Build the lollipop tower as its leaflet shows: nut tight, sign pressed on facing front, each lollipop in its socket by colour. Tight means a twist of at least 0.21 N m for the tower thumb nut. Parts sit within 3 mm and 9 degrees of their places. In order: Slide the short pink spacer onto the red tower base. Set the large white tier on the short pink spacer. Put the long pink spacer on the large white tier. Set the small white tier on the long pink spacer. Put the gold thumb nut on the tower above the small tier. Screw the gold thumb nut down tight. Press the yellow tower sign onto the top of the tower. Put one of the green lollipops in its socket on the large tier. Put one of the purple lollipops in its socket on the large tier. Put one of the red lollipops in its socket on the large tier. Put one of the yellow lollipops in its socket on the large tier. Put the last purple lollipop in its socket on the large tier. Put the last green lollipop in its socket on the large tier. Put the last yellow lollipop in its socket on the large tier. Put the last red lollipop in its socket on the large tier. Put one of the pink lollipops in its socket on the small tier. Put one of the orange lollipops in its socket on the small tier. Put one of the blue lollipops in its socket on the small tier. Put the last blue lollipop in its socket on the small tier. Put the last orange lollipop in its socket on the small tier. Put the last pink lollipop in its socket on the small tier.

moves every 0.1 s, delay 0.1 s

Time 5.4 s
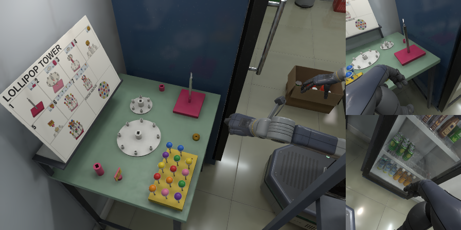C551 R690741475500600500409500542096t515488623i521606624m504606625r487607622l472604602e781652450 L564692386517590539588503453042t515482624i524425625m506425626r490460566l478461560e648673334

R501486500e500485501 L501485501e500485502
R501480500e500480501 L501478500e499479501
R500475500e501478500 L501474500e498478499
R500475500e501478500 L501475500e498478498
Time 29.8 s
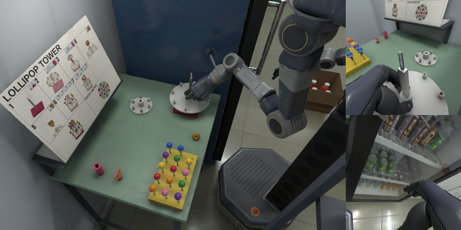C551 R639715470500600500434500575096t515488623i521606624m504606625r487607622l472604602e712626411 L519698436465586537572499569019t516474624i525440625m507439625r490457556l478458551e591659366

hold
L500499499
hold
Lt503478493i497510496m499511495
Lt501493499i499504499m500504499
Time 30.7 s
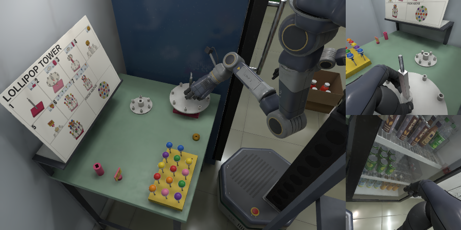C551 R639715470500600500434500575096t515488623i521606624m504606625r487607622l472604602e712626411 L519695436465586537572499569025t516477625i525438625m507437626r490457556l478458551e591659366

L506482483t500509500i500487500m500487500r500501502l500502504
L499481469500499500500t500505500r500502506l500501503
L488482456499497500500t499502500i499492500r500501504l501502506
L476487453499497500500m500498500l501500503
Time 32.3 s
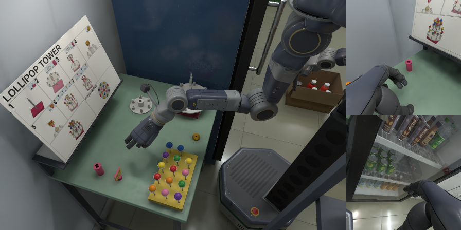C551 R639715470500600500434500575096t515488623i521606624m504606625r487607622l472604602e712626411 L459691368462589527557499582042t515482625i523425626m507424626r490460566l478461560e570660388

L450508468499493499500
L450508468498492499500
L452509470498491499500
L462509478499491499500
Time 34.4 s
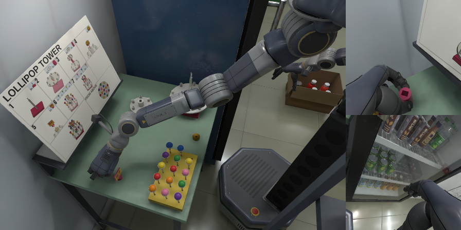C551 R639715470500600500434500575096t515488623i521606624m504606625r487607622l472604602e712626411 L429706350461591517540500592022t515474625i524437626m507436625r490460566l478461560e535644386

L501496500t501484496i499506498m500507498r500500497l501500497
L501492500i499507498r500500497l501500497
L501487500m500508497r500500497
L503483501r500500497l500500498
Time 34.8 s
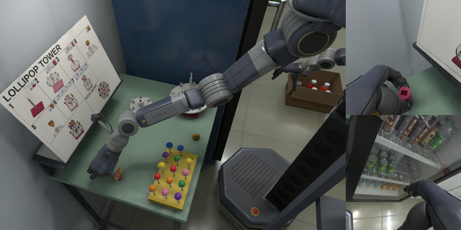C551 R639715470500600500434500575096t515488623i521606624m504606625r487607622l472604602e712626411 L429704350461591517540500592020t515472624i524437625m507435626r490460562l479461556e535644387

L509480505501503500500t501485496r500500497l500500498
L518478511501507500500t501484496l500500498
L529475520500510500500t501483495i498508498m500509497r500499497l500499498
L537471528500511500500t501481494i498509497m500510496l500499498
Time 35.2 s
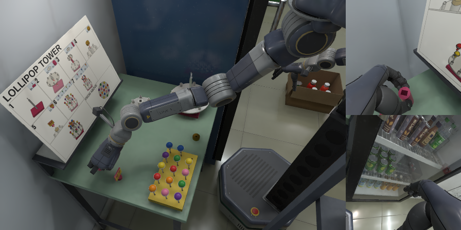C551 R639715470500600500434500575096t515488623i521606624m504606625r487607622l472604602e712626411 L436694355463591521548500588020t515472624i524437625m506436625r490460558l479460553e544650391

L542469533500512500500t501480494i498510497
L543470535500512500500r500499499l500499499
L542473536500511500500l500499499
L541475536501511500500r500498499l500499499
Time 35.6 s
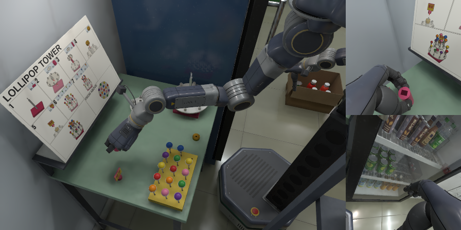C551 R639715470500600500434500575096t515488623i521606624m504606625r487607622l472604602e712626411 L455681370466590526562501579020t515472624i523437625m507436625r490459557l478459551e563658391

L541475537501511499500
L542476538500510499500
L542478540500510499500
L541479540501510499500
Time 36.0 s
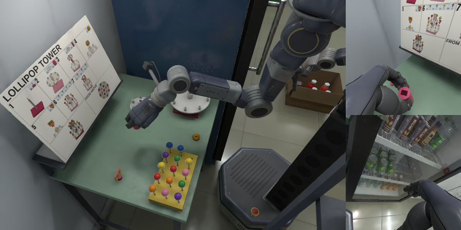C551 R639715470500600500434500575096t515488623i521606624m504606625r487607622l472604602e712626411 L471671385470591530572501569020t515472624i523437625m507436625r490457556l478458551e578661386

L541479540501510500500
L541480541501510500500
L540481542500510499500
L540482542500509499500
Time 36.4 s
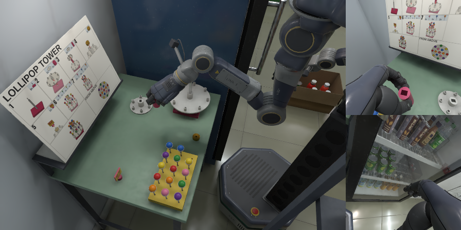C551 R639715470500600500434500575096t515488623i521606624m504606625r487607622l472604602e712626411 L489662404475590535582501558020t515472624i523437625m507436625r490457556l478458551e585661379

L540484543500509499500
L539484543501509499500
L539486543501509500500
L536488542500510500500
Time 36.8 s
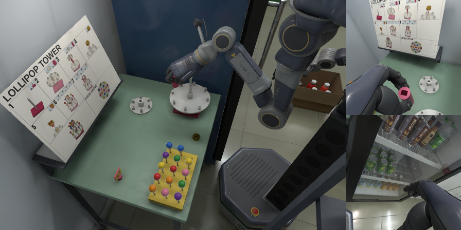C551 R639715470500600500434500575096t515488623i521606624m504606625r487607622l472604602e712626411 L507655423480590538589500546020t515472624i523437625m507436625r490457556l478458551e585661377

L528493533500509499500
L519498523500506499500
L510500512500503500500
hold
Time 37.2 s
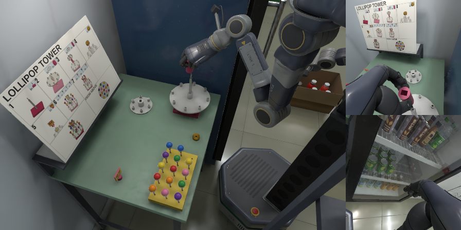C551 R639715470500600500434500575096t515488623i521606624m504606625r487607622l472604602e712626411 L518652436485591539594500535020t515472624i523437625m507436625r490457556l478458551e583661379

hold
hold
hold
L501507501498504499500
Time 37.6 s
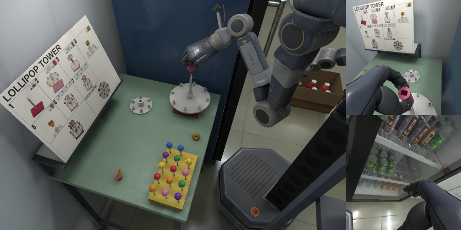C551 R639715470500600500434500575096t515488623i521606624m504606625r487607622l472604602e712626411 L518652436485591540594500535020t515472624i523437625m507436625r490457556l478458551e583661379

L501515502496507498500
L501520501497505499500
L501521499
L501520499
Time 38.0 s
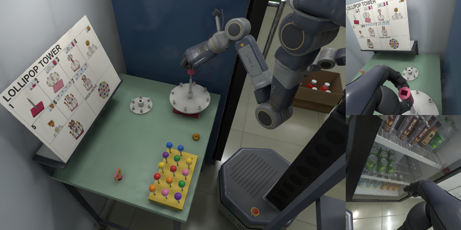C551 R639715470500600500434500575096t515488623i521606624m504606625r487607622l472604602e712626411 L518660437489592537596500529020t515472624i523437625m507436625r490457556l478458551e586661374

L501519500500500500500
L501526500
L501534499
L501537499
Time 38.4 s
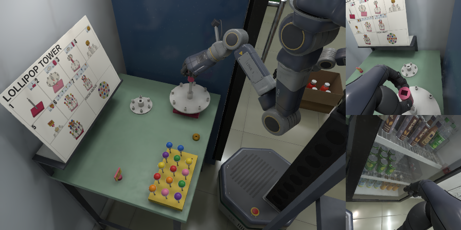C551 R639715470500600500434500575096t515488623i521606624m504606625r487607622l472604602e712626411 L519671437489593536596500528020t515472624i523437625m507436625r490457556l478458551e590660367

L500536499
L500526499
L500515499
L500507500
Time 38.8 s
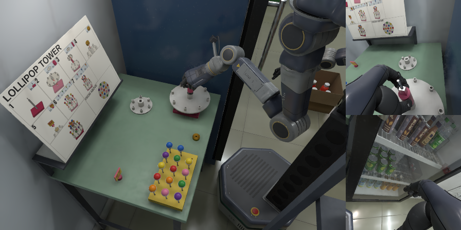C551 R639715470500600500434500575096t515488623i521606624m504606625r487607622l472604602e712626411 L519684437489592537596500528020t515472624i523437625m507436625r490457556l478458551e593658362

L500503500
hold
hold
L501500500
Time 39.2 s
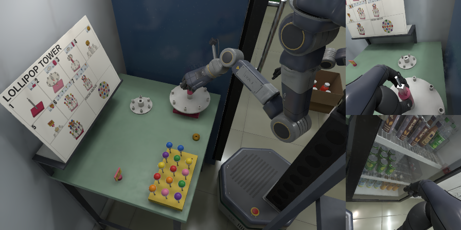C551 R639715470500600500434500575096t515488623i521606624m504606625r487607622l472604602e712626411 L519686437489592537596500528020t515472624i523437625m507436625r490457556l478458551e593658362

hold
Lt501485496i499507498m499508498
Lt500495499i500503499m500503499
L500498499t500501500i500499500m500499500
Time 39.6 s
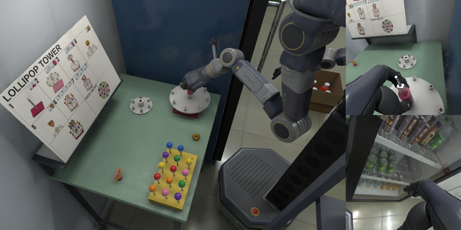C551 R639715470500600500434500575096t515488623i521606624m504606625r487607622l472604602e712626411 L519686437489592536596500528021t515472625i524437626m506436626r490457556l478458551e593658362

L500493498t500502500i500498500m500498500
L500489496t500503500i500497500m500497500
L499486486t500504500i500496500m500496500
L496486476t500507500i500491500m500493500r500500503l500501504
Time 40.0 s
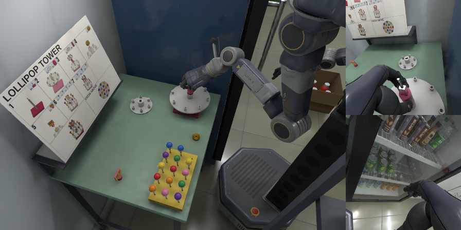C551 R639715470500600500434500575096t515488623i521606624m504606625r487607622l472604602e712626411 L519682435489592537596500528027t515475625i524434626m506433626r490457556l478458551e594658361

L485494472500501500500t500505500i500493500r500501504l500501503
L471505474500502500500r500502507l501502506
L459514483501503500500r500501504l500501503
L451519493501503501500r499499503l500500503
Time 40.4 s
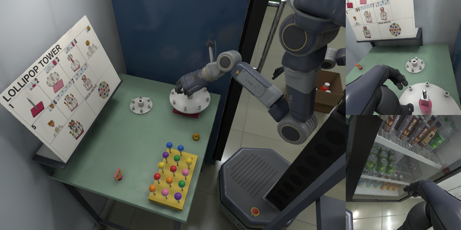C551 R639715470500600500434500575096t515488623i521606624m504606625r487607622l472604602e712626411 L510682424490592537596500526039t515481625i524426626m506427626r490459562l478460556e596658363

L448521501501502501500r500500502l500500502
L448521508501502500500r500500502l501501503
L449520512501503500500t500499500l501500501
L450519515501504501500r500501501l501500501
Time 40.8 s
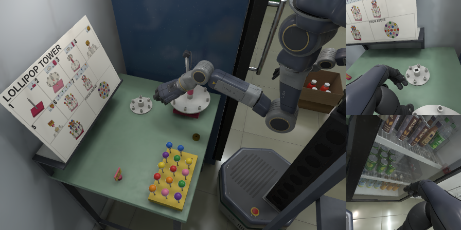C551 R639715470500600500434500575096t515488623i521606624m504606625r487607622l472604602e712626411 L487691425492592539598499522039t515481625i524426626m506427626r490459564l479461559e585661380

L451519518501505501500r500501501
L454518519501505501500
L464516515501504501500
L476512511501504501500
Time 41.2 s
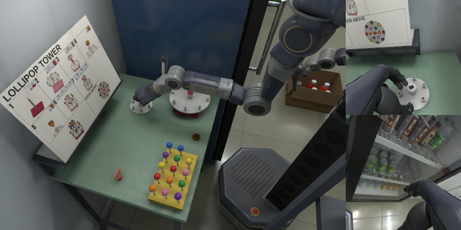C551 R639715470500600500434500575096t515488623i521606624m504606625r487607622l472604602e712626411 L466699433495591541599499515038t515480625i524426626m506426626r490460566l479461560e569659394

L488506506501503501500
hold
hold
hold
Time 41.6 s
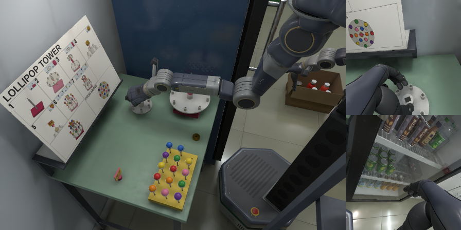C551 R639715470500600500434500575096t515488623i521606624m504606625r487607622l472604602e712626411 L461702435496590542599499511038t515480625i524426626m506426626r490460566l479461560e566658396

hold
hold
L501500500
L501501500
hold
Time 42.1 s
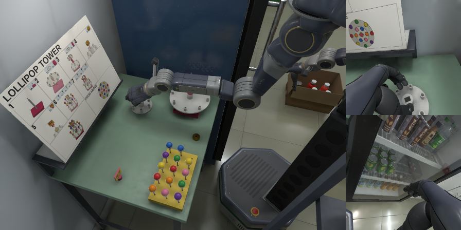C551 R639715470500600500434500575096t515488623i521606624m504606625r487607622l472604602e712626411 L461702435496590542599500511038t515480625i524426626m506426626r490460566l479461560e566658396

L501499500
hold
hold
L501510499t500494500i500506500m500506500
L501519498
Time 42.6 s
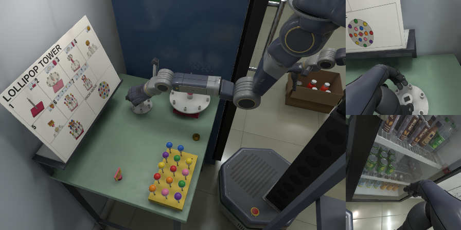C551 R639715470500600500434500575096t515488623i521606624m504606625r487607622l472604602e712626411 L461703435495590542599500511038t515480625i524427626m506427626r490460566l479461560e566658396

L501517498t500494500i500506500m500506500
L501510499t500495500i500506500m500506500
Lt500495500i500506500m500506500
Lt500499500i500506500m500503500
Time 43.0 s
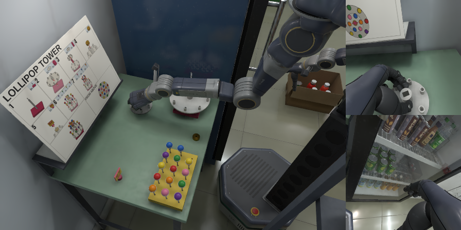C551 R639715470500600500434500575096t515488623i521606624m504606625r487607622l472604602e712626411 L461709435496590542599500511023t515473625i524435626m506435626r490460566l479461560e565658396

Lt500494498i499503499m500503498
Lt501484495i499506497m499506496r500500498l500500498
Lt502476492i498509496m499510495r500500497
Lt502476492i498511496l501500497
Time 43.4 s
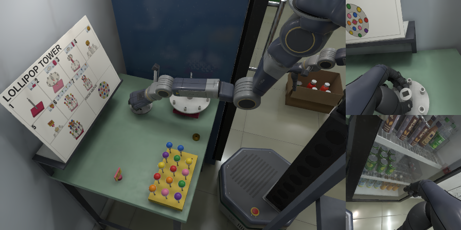C551 R639715470500600500434500575096t515488623i521606624m504606625r487607622l472604602e712626411 L461710435496591542599500511021t515472624i524436625m506436625r490460564l479461559e566658396

L500496500m500511496r500500497
L500493500t502478493r500500497l501500497
L501487500
L502481499r500500497l500500498
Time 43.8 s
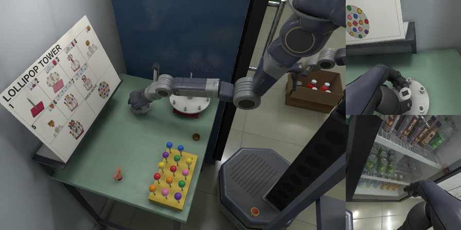C551 R639715470500600500434500575096t515488623i521606624m504606625r487607622l472604602e712626411 L461707435496590542599500511020t515471624i524436625m506436625r491460560l480461555e566658396

L507472498500501501500l500500498
L513463498500503501500
L521455498500504500500r499499498l500499498
L527449499500505499500
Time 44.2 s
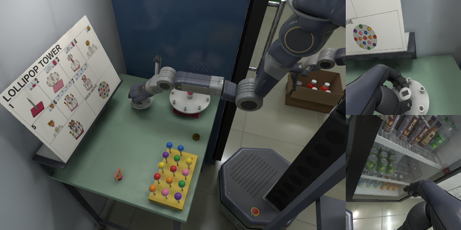C551 R639715470500600500434500575096t515488623i521606624m504606625r487607622l472604602e712626411 L465694434496591542600501509020t515471624i524436625m506436625r491460558l479461553e570659393

L532448499500505499500
L535449499500506500500r500499499l500499499
L538453499500507500500
L542456500500508499500
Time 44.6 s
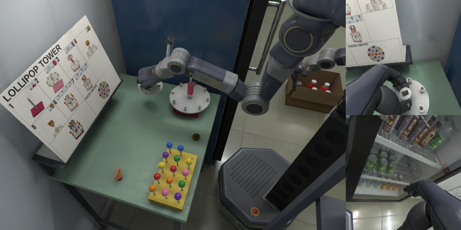C551 R639715470500600500434500575096t515488623i521606624m504606625r487607622l472604602e712626411 L479672434499591542600501501020t515471624i524436625m506436625r490459557l478459551e574660390

L546461501500509499500r500498499
L550467501500510499500
L554477502500512499500
L555487504500514499500
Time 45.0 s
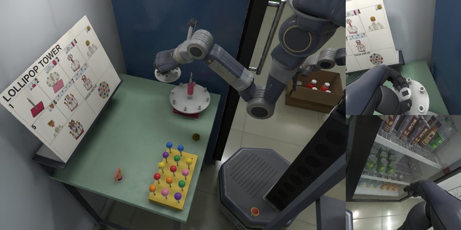C551 R639715470500600500434500575096t515488623i521606624m504606625r487607622l472604602e712626411 L500656434505591542599501488020t515471624i524436625m506436625r490457556l478459551e580661385

L545499503500513499500
L532508503500511499500
L516507502500507500500
L505502501
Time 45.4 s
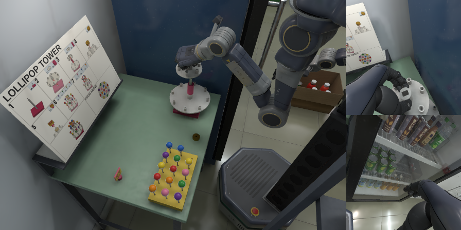C551 R639715470500600500434500575096t515488623i521606624m504606625r487607622l472604602e712626411 L518656436512591540595501470020t515471624i524436625m506436625r490457556l478459551e587661376

hold
hold
L500507500499500499500
L501515500498500499500
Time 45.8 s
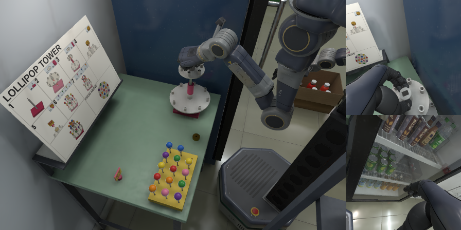C551 R639715470500600500434500575096t515488623i521606624m504606625r487607622l472604602e712626411 L518657436512591540595500470020t515471624i524436625m506436625r490457556l478459551e588661376

L501519500498500500500
L501521499
L500520499
L500518500
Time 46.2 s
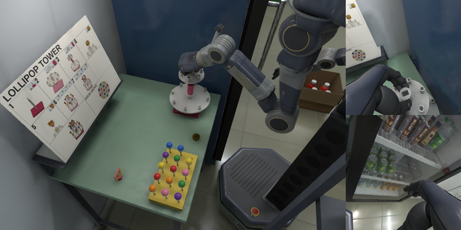C551 R639715470500600500434500575096t515488623i521606624m504606625r487607622l472604602e712626411 L519666436513592538595499470020t515471624i524436625m506436625r490457556l478459551e592660371

L500516500
L500515499
L500512499
L501510499
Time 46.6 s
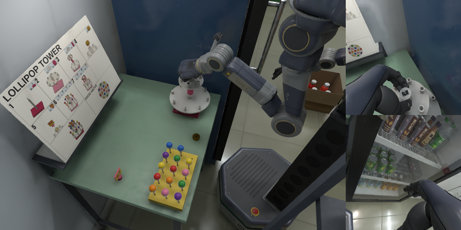C551 R639715470500600500434500575096t515488623i521606624m504606625r487607622l472604602e712626411 L518673436513592538595499470020t515471624i524436625m506436625r490457556l478459551e595659367

L501507500
L500504500
L500502500
hold
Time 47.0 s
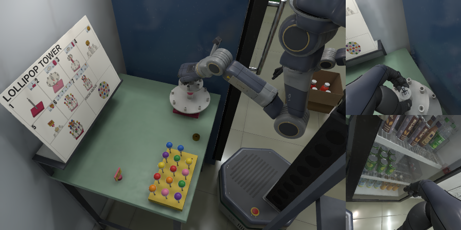C551 R639715470500600500434500575096t515488623i521606624m504606625r487607622l472604602e712626411 L518676436513592538595499470020t515471624i524436625m506436625r490457556l478459551e596659366

hold
L500500500t501488497i499506498m500505498
L500498500t500501500i500501500m500501500
L500491499t500501500i500498500m500499500
L500484498500501500500t500502500i500497500m500497500
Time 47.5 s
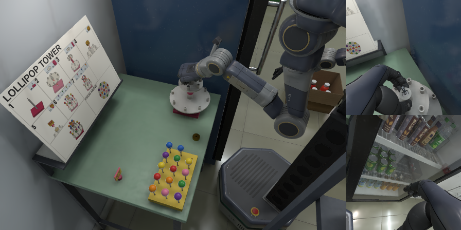C551 R639715470500600500434500575096t515488623i521606624m504606625r487607622l472604602e712626411 L518675436513592538595499470022t515473625i524436625m506436625r490457556l478459551e595659367

L499479493499505501500t500503500i500496500m500496500
L497478485497510501500t500507500i500492500m500492500r500501502l500501502
L496488470495518502500t500508500i500492500m500491500r500504503l501503503
L496500458493525504500i500494500r500501505l500501505
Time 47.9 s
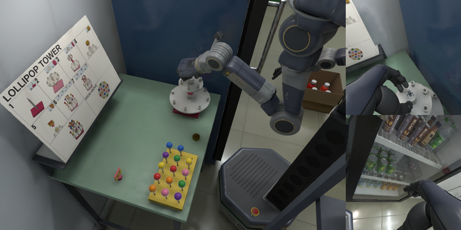C551 R639715470500600500434500575096t515488623i521606624m504606625r487607622l472604602e712626411 L518667431516593533591499459034t515478624i524429625m506429625r490458557l478460552e592660373

L497512454493528505500r500501503l500501503
L499521455494529506500r500499505l500500502
L502530457494530507500l501500502
L505535461494530507500
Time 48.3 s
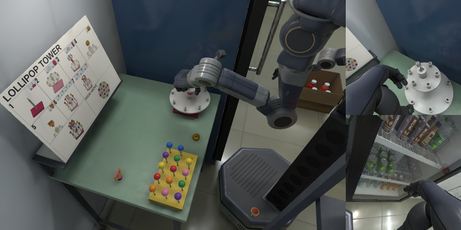C551 R639715470500600500434500575096t515488623i521606624m504606625r487607622l472604602e712626411 L517674410518597517566500425043t515482624i524425625m506424625r490459563l478461556e590661378

L507540465495530508500r500500502l500500502
L509545469496530509500l500500502
L511549474497529509500r500501501
L512548479498528509500r500501501
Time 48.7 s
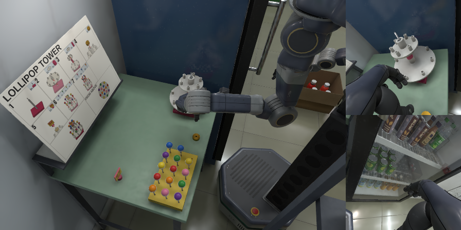C551 R639715470500600500434500575096t515488623i521606624m504606625r487607622l472604602e712626411 L520693395510599504526501404043t515482624i524425625m506424625r490459565l478461559e591661379

L511539486499523508500
L508528492499517506500
L504515497499510503500
hold
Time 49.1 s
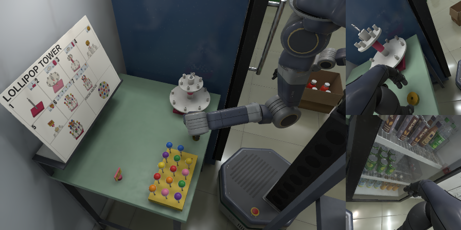C551 R639715470500600500434500575096t515488623i521606624m504606625r487607622l472604602e712626411 L524708390501600500495500400043t515482624i524425625m506424625r490460566l479461559e592661378

L500499500500500500500
hold
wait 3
L499500500
hold
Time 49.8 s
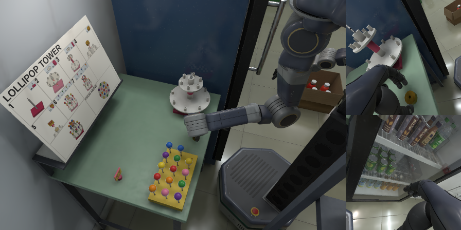C551 R639715470500600500434500575096t515488623i521606624m504606625r487607622l472604602e712626411 L524708390501600500494500400043t515482624i524425625m506424625r490460566l479461559e591661378

hold
hold
L501510499t500495500i500505500m500505500
L501519499500500501500
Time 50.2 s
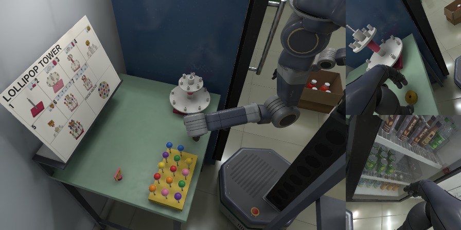C551 R639715470500600500434500575096t515488623i521606624m504606625r487607622l472604602e712626411 L523709390501600500494500400042t515482624i524425625m506424625r490460566l479461559e591661379

L501515499t500495500i500505500m500505500
L501507500t500496500i500505500m500505500
Lt500496500i500505500m500505500
L500502500t500495500i500505500m500505500
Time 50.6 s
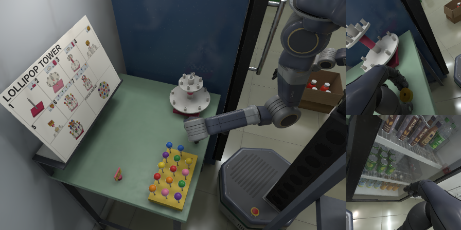C551 R639715470500600500434500575096t515488623i521606624m504606625r487607622l472604602e712626411 L524714389500600500494500400031t515477625i524432625m506431625r490460566l479461559e592661378

Lt501494500i500505500m500505500
Lt500494500i500505500m500505500
Lt501494499i499501500m500502499
Lt501487497i499504499m500504498r500500498l500500498
